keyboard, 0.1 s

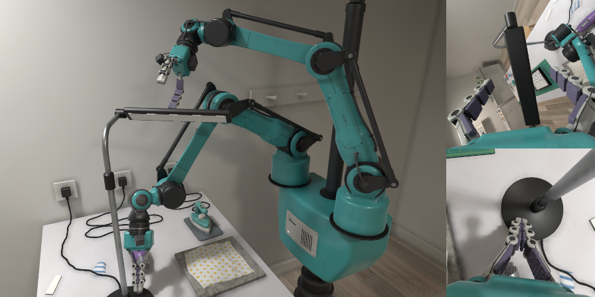R -259 726 778, 1 89 -46, -100 -1 -5, 0. L -164 181 926, -27 67 -69, 8 73 68, 116. Camera 1523, 0 34 94, 100 0 0

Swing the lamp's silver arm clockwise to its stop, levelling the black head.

L> a4 f9 s9 x12
